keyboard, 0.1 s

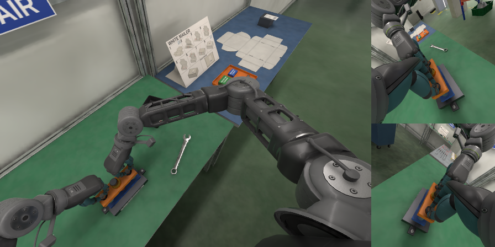R -220 583 176, 0 100 0, -63 0 -78, 4, tips 15 32 124, 16 59 126, 7 44 67, -10 41 58. L -287 584 91, -1 100 0, -63 -1 -78, 4, tips 15 -33 124, 16 -59 125, 7 -45 63, -10 -42 56. Base. Camera 702, 0 83 55, 100 0 0

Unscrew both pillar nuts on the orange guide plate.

R> q8 x4 middle 0 0 -1 ring 0 1 -1 L> s1 q8 x4
